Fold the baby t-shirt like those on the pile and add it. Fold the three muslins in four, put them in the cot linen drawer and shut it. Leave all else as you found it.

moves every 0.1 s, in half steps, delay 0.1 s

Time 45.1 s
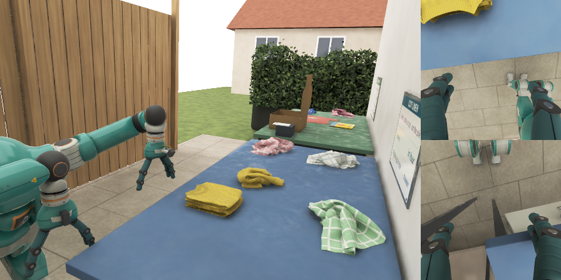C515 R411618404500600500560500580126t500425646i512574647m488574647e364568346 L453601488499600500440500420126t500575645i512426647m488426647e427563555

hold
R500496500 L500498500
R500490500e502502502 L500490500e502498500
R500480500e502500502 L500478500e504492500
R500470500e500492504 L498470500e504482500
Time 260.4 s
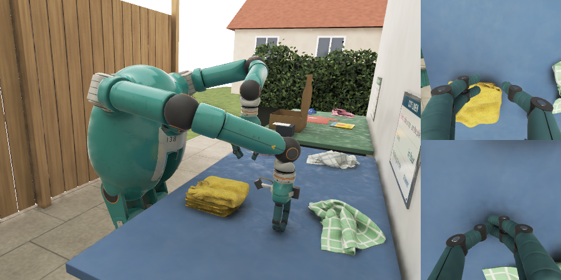C515 R552613436500600500545500589000t500496644i512504646m488504646e482529432 L534578499500600500589500455036t500527645i512474647m488474647e547500570

R498494496t500488501i500511501m500511501 L525508492499500498500
R496488497t500479501i500515500m500518501 L545514483498500496500
R494482496t500479501i500521501m500520501 L562520477497500495500
R493478495i500515500m500514500 L572522474497500495500
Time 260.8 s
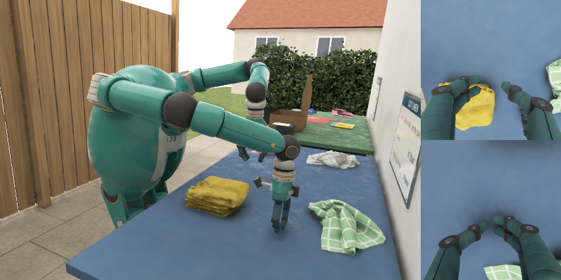C515 R551610436500600500545500589022t500479645i512517647m488519647e481527430 L543581496502600499589497455035t500527645i512475647m488474647e548503569

R493476495 L574522473497500495500
R494478496t500498500 L577522474499500494500
R493478495t500501500i500501500m500501500 L575522475499502494500
R493478495t500501500 L574522473496500493500
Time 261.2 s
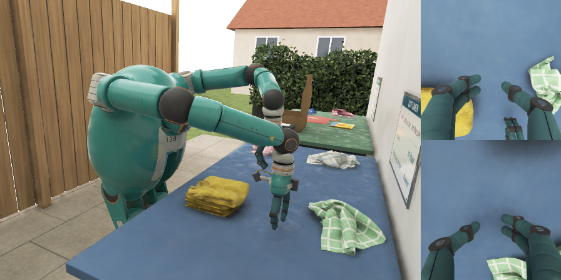C515 R550605434500600500545500589036t500473645i512526647m488526647e478524428 L560586490506600497589494455035t500527645i512475647m488474647e548509564

R493478495i500499500 L574520473496500493500
R493478495 L574522473496500493500
R493478495 L574522473496500493500
R494480496e495482494 L564518476497500495500
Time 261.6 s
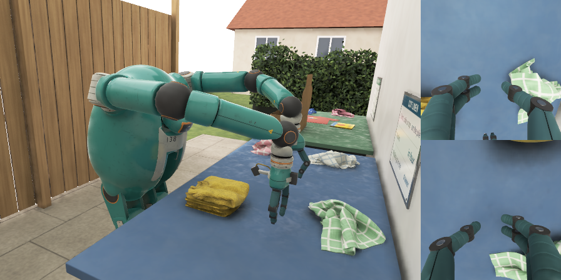C515 R548600433500600500545500589035t500473645i512525647m488526647e477521426 L576591484510599495589489455035t500527645i512475647m488474647e546517556

R496486497e496484497 L549512482498500496500
R497492499 L529508490498500496500
L512504496
R500500500
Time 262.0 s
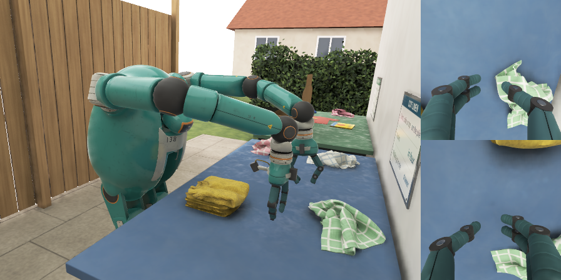C515 R548598433500600500545500589035t500473645i512525647m488526647e476519425 L584593482512599494589487455035t500527645i512475647m488474647e544520551

hold
Li500501500m500501500
R500500500 L511502499499502498500t500499500
L527506495497508495500t500493498i500506498m500506498
L545512491495512491500t500496500i500503500m500503500
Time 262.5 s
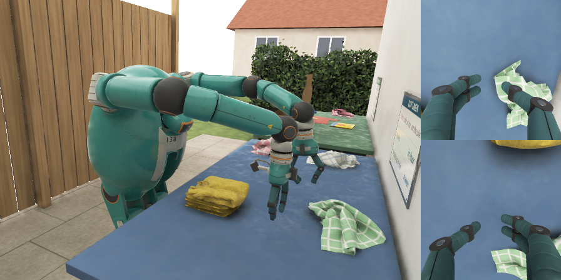C515 R548598433500600500545500589035t500473645i512525647m488526647e476519425 L585593482513599493588485454034t500527645i512476647m488475647e543521550

L561516487494516488500t500494499i500505499m500505499
L562520486493520486500t500487496i500510497m500511497
L554524488492520484500t500498500i500502500m500502500
L540524491492520484500t500504502i500497501m500497501
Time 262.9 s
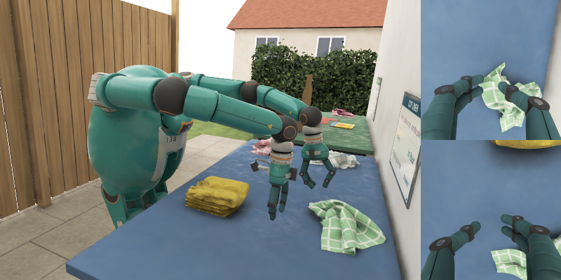C515 R548598433500600500545500589035t500473645i512525647m488526647e476519425 L598598479521597486579475444015t500516643i512484644m488484645e541528545

L526526493492520484500t500508503i500494502
L516526496494514488500
L506528499
L500530496
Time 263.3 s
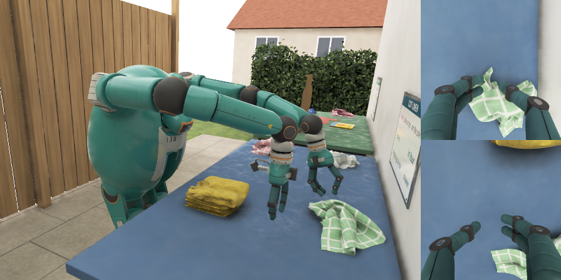C515 R548598433500600500545500589035t500473645i512525647m488526647e476519425 L603603478528593478569464437027t500523645i512479646m488479646e541532547

L498530492
L497528495
L497520495
L498512496
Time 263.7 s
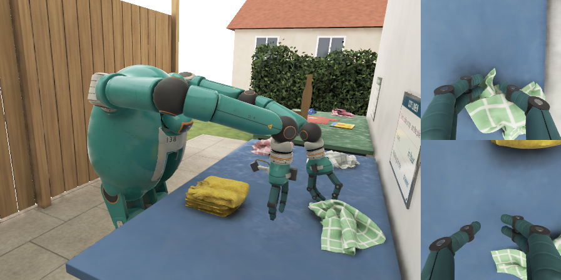C515 R548598433500600500545500589035t500473645i512525647m488526647e476519425 L603609476528593478569464437027t500523645i512479646m488479646e539535544

hold
hold
Lt500499500
Lt500495500i500504500m500504500
L500502500
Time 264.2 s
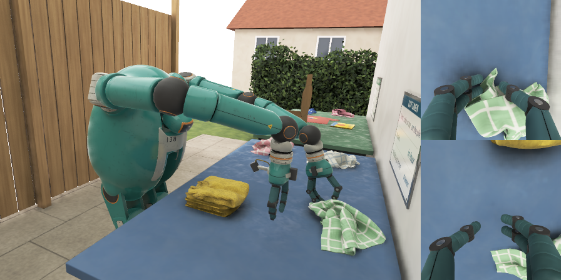C515 R548598433500600500545500589035t500473645i512525647m488526647e476519425 L603611476528593478569464438025t500522645i512479646m488479646e538537543

Lt500495500i500504500m500504500
Lt500495500i500504500m500504500
Lt500495500i500504500m500504500
Lt500495500i500504500m500504500
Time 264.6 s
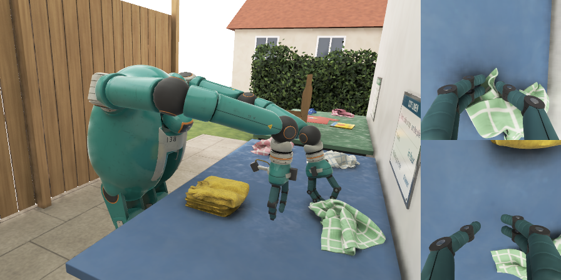C515 R548598433500600500545500589035t500473645i512525647m488526647e476519425 L603611476528593478569464438014t500515645i512484646m488484646e538537543

Lt500495500i500504500m500504500
Lt500495500i500504500m500504500
Lt500495500i500504500m500504500
Lt500495500i500504500m500504500
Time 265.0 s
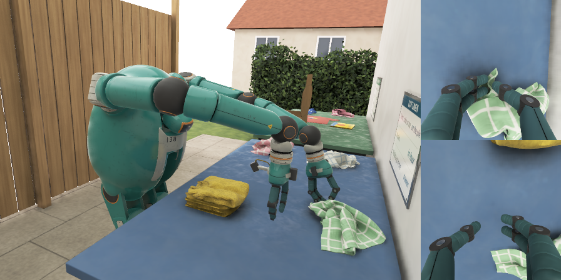C515 R548598433500600500545500589035t500473645i512525647m488526647e476519425 L603611476528593478569464438005t500510645i512488646m488488646e538537543

Lt500495500i500504500m500504500
Lt500495500i500504500m500504500
Lt500495500i500505500m500505500
Li500505500m500505500
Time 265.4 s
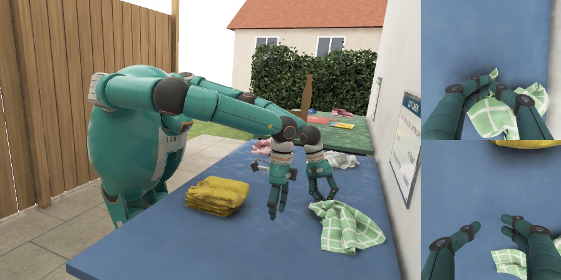C515 R548598433500600500545500589035t500473645i512525647m488526647e476519425 L603611476528593478569464438000t500504646i512493647m488492647e538537543

Li500505500m500506500
Li500506500m500507499
Lt500496498i500502499m500504498
Lt500486493i500509495m500511494
Lt500477487i500516491m500518491
